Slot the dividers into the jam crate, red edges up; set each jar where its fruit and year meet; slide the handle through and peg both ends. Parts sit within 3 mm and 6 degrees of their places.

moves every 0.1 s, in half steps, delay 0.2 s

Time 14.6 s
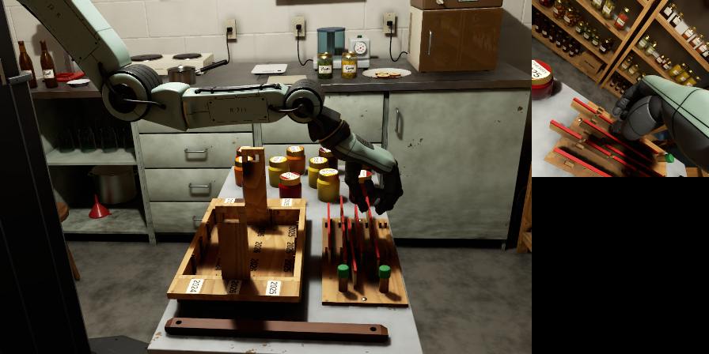C523 R551615478504600500600496491012t520541649i531572650m508572650r487548580e433553492

hold
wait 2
R500506500
R501514498
R501520498
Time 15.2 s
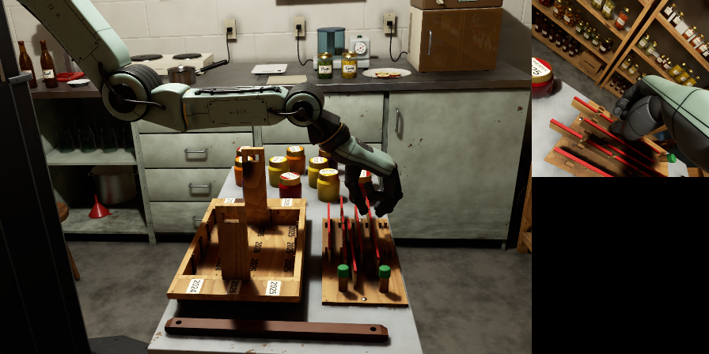C523 R551616478504600500600496491012t520541649i531572650m508572650r487548580e433553492

R500522500t500502500m500498500
R500518500500498500500t500505500i500496500m500495500
R500512500t500505500
Rt500505500i500496500m500495500
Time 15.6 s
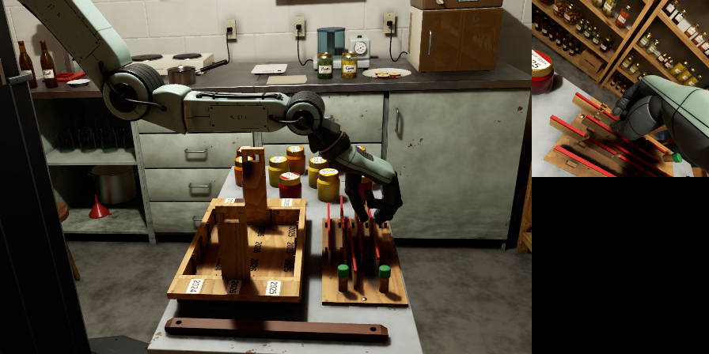C523 R551620478504600500600496491011t520542649i531572650m508571650r487548580e434553492

R497502501t500504500i500496500m500495500
Rt499500500i500496500m500499500
R497502501i500495500m500501499
Rt500507498i499499499m500497498r500500499
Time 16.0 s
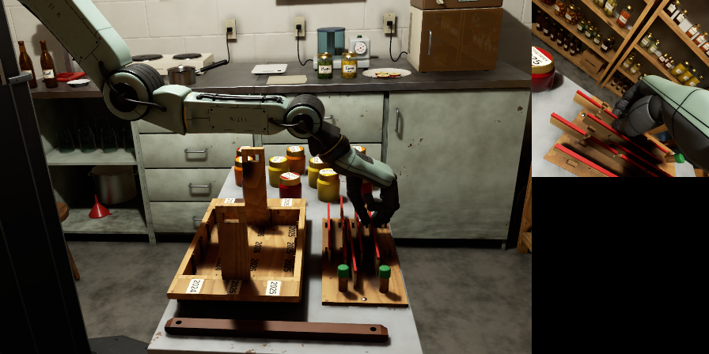C523 R551621478504600500600496492002t520545649i531566650m508566650r487548580e434553492

R500500500t502518494i498495498m500492497r500500497
R500490500t503526490i498491496m499488495r500500496
R500476500t504526489i498488495m499487494
R500458500t503525490r500500497
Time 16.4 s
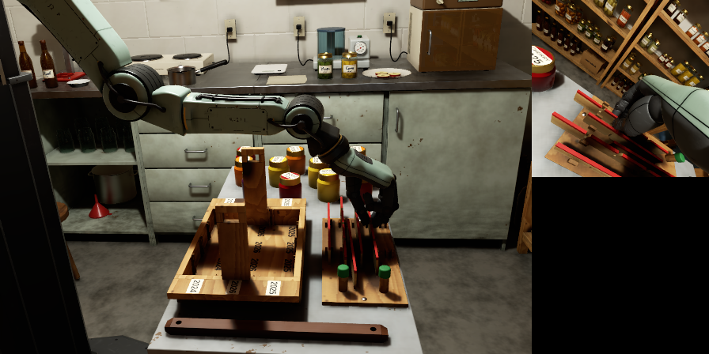C523 R550621478504600500600496492000t519547649i530566650m509565650r487549578e434553492

R500446500r500500497
R500454500r500500497
R500470500r500501497
R500486500r500501497
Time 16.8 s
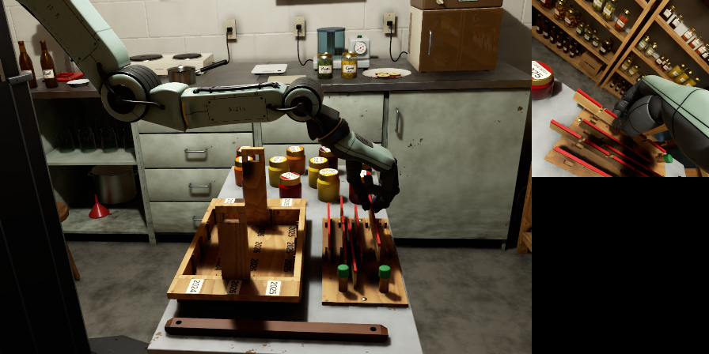C523 R550612478505600500600495492000t520548648i531565650m509565650r487549574e433554492

hold
Rr500501497
hold
hold
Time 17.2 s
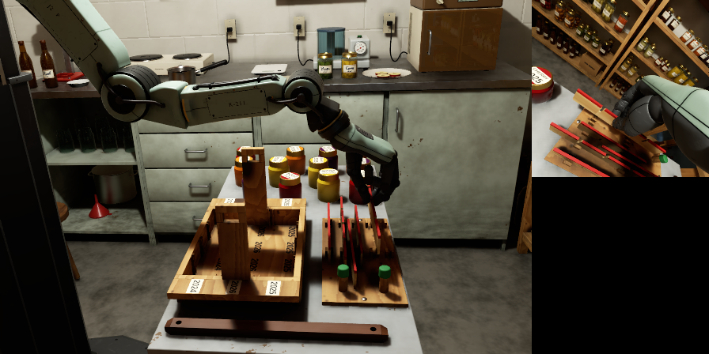C523 R550609478504600500600496492000t520548648i531565650m509565650r487550570e433554492

Rt504525490m498487493r500501498
hold
R490498497
R478496495498500499500
R453496491
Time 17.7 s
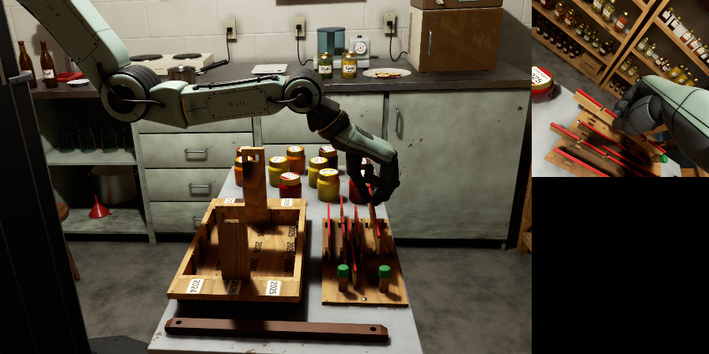C523 R550609478504600500600496492000t520548649i531565650m509565650r486551567e433554492

R427494484497500501500
R407492479496502500500
R399490477496502500500
R396492478496500500500
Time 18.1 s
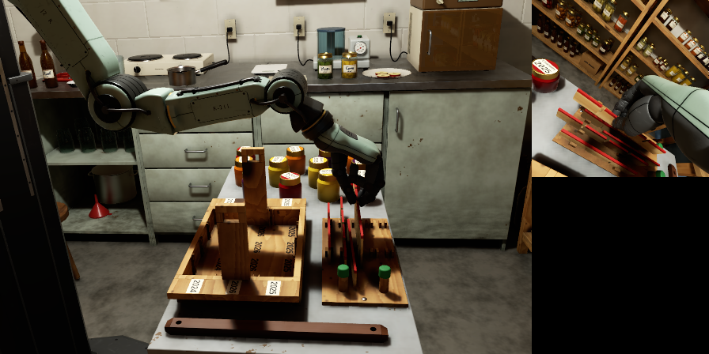C523 R538608476505600498600495492000t520548649i531565650m510565650r486551567e418561493

R397492477496500500500
R399494477495500502500
R402498479
R416502482496500503500
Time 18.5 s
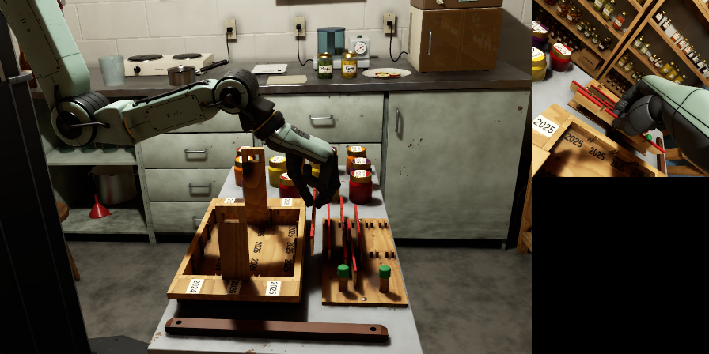C523 R518606471506600494599493491000t520548649i531565650m510565650r486551567e402567495

R433506485
R456510490497500501500t504524490i497489496m497486493
R476514494
R490510497
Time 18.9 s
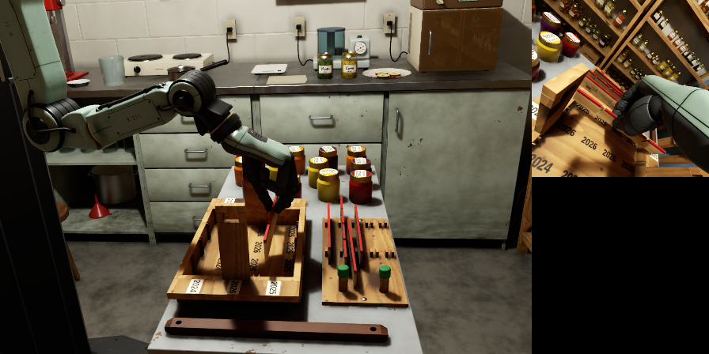C523 R498606467506599492599493492000t520548649i531565650m509565650r486551567e385570500

hold
hold
hold
hold
